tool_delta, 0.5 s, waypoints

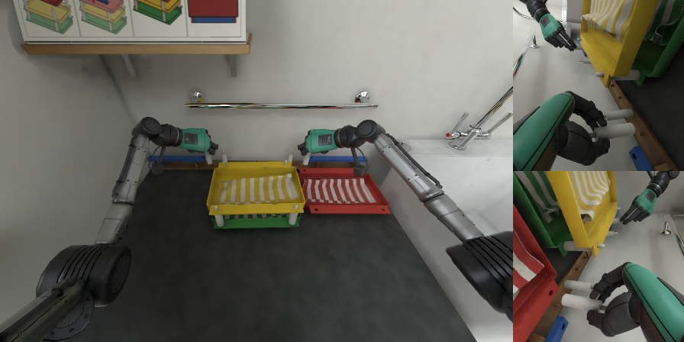R 197 392 524, -1 74 67, -100 -1 0, 15, tips 15 31 124, 23 60 125, 6 61 126, -10 43 56, -22 42 51. L -189 393 530, 0 74 67, -100 0 0, 15, tips 15 -32 124, 24 -62 125, 7 -62 125, -10 -42 56, -22 -41 51. Base. Head 0 33. Camera 511, 0 69 73, 100 0 0

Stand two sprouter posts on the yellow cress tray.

R556511349487500484485t500511497i499495498m500495498r500500500l500499501 L556489347515501515485t501491498i500504499m500505498r500501500l501501501 B500500500
